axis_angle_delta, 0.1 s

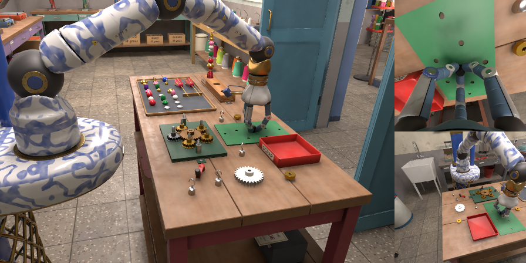R 645 100 872, 0 1 -100, 76 66 0, 11, tips 0 -11 146, 10 7 146, -14 9 147. Base. Camera 219 -740 1300, 25 87 -44, 96 -27 2

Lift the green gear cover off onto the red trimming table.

position: 0.0 0.0 -0.5; rotation: 0.02 0.78 -0.62 0.1; gripper: 2.8; thumb: 0.0 2.8 -1.9; index: -3.2 -1.9 -2.9; middle: 3.4 -2.2 -3.0
base: 0.0 0.0 0.0
